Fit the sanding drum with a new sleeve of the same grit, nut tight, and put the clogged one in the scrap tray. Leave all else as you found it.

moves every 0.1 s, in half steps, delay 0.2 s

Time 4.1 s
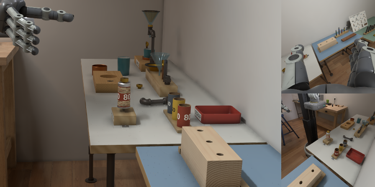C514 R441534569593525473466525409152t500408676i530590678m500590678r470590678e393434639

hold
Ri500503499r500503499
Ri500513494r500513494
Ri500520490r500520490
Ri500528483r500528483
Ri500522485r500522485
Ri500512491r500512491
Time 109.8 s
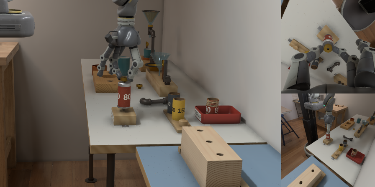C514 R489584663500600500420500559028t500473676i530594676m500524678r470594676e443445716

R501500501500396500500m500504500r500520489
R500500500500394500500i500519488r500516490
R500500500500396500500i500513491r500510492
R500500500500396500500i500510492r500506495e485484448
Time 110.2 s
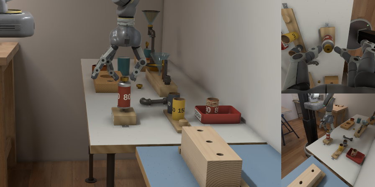C514 R489584663500600500401500486039t500468676i530609668m500530678r470611668e440440706

R500500500501396499500r500505496
R499500499501396499500i500503497
R500498500500396500500i500504496r500505496
R501498501500396500500r500504496
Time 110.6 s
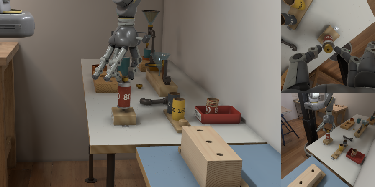C514 R489584663500600500443500418039t500468676i530621660m500530678r470618663e437437695

R499500501501396501500
R499500499501398501500i500505496r500504496
R500500500500398500500
R500500500500396500500
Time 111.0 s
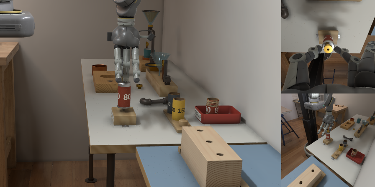C514 R489584663500600500521500402039t500468676i530621660m500530678r470621660e435436686

R499500501500396500500i500501499
R499500499500396500500
R499500499500396500500r500505496
R500500500501396501500
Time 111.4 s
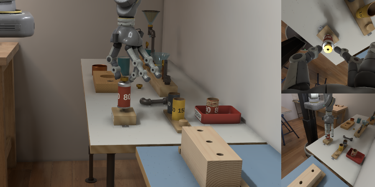C514 R489584663500600500586500448039t500468676i530625656m500530678r470621660e433435679

R500500500501398501500r500503497
R500500500500398500500
R500500500500396500500e487506460
R500500500500396500500
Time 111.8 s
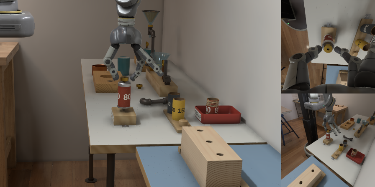C514 R489584663499600500596501527039t500468676i530625656m500530678r470625657e430436671

R500500500500396500500
R500500500500396500500
R500500500500396500500
R500500500501396501500
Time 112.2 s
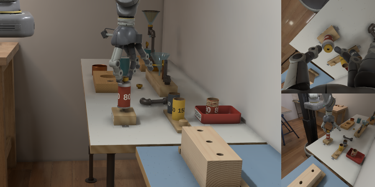C514 R489584663500600499546501589039t500468676i530625656m500530678r470625656e428437662

R500500500500396500500
R500500500500396500500
R499502501500396500500
R500500500500396500500e486518458
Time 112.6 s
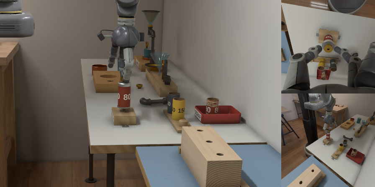C514 R489584663500600500467500594039t500468676i530625656m500530678r470625656e425439655

R500500500500400500500
R500500500500416500500
R500500500500434500500
R500500500500464500500e495510483
